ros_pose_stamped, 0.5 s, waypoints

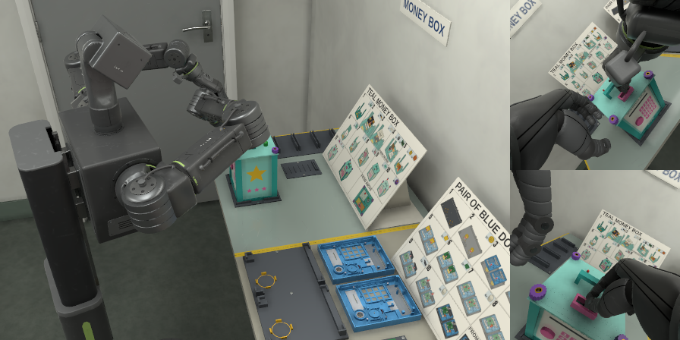R 471 227 203, 16 23 -96, 96 -25 10, 0, tips 12 34 104, 15 43 105, 5 36 58, -8 35 51, -18 33 46. L 432 330 264, 0 -1 -100, -88 48 -1, 30, tips 13 -18 104, 20 -60 105, 5 -60 105, -8 -34 56, -18 -33 50. Base. Camera -118 -1086 1092, 36 73 -58, 89 -45 -2
right_pose: {position: {x: 0.4713, y: 0.2270, z: 0.2033}, orientation: {x: -0.779, y: -0.611, z: -0.135, w: 0.041}}
right_gripper: {position: 0.0000}
right_thumb: {thumb_x: 0.0122, thumb_y: 0.0343, thumb_z: 0.1041}
right_index: {index_x: 0.0148, index_y: 0.0428, index_z: 0.1055}
right_middle: {middle_x: 0.0054, middle_y: 0.0364, middle_z: 0.0575}
right_ring: {ring_x: -0.0083, ring_y: 0.0349, ring_z: 0.0508}
right_little: {little_x: -0.0180, little_y: 0.0333, little_z: 0.0460}
left_pose: {position: {x: 0.4315, y: 0.3300, z: 0.2643}, orientation: {x: -0.510, y: 0.860, z: -0.003, w: 0.000}}
left_gripper: {position: 0.0297}
left_thumb: {thumb_x: 0.0130, thumb_y: -0.0180, thumb_z: 0.1042}
left_index: {index_x: 0.0202, index_y: -0.0604, index_z: 0.1050}
left_middle: {middle_x: 0.0053, middle_y: -0.0603, middle_z: 0.1049}
left_ring: {ring_x: -0.0083, ring_y: -0.0335, ring_z: 0.0557}
left_little: {little_x: -0.0180, little_y: -0.0329, little_z: 0.0502}
base: {forward: 0.0000, left: 0.0000, turn_left: 0.000}

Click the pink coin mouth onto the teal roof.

right_pose: {position: {x: 0.4711, y: 0.2274, z: 0.1807}, orientation: {x: -0.778, y: -0.612, z: -0.135, w: 0.037}}
right_thumb: {thumb_x: 0.0135, thumb_y: 0.0448, thumb_z: 0.1002}
right_index: {index_x: 0.0169, index_y: 0.0321, index_z: 0.1006}
right_middle: {middle_x: 0.0054, middle_y: 0.0374, middle_z: 0.0565}
right_ring: {ring_x: -0.0084, ring_y: 0.0345, ring_z: 0.0509}
right_little: {little_x: -0.0177, little_y: 0.0333, little_z: 0.0459}
left_pose: {position: {x: 0.4314, y: 0.3299, z: 0.2644}, orientation: {x: -0.510, y: 0.860, z: -0.003, w: 0.000}}
left_thumb: {thumb_x: 0.0129, thumb_y: -0.0182, thumb_z: 0.1042}
left_middle: {middle_x: 0.0053, middle_y: -0.0609, middle_z: 0.1048}
left_ring: {ring_x: -0.0083, ring_y: -0.0340, ring_z: 0.0554}
left_little: {little_x: -0.0178, little_y: -0.0329, little_z: 0.0503}
base: {forward: -0.0001, left: -0.0001, turn_left: 0.000}
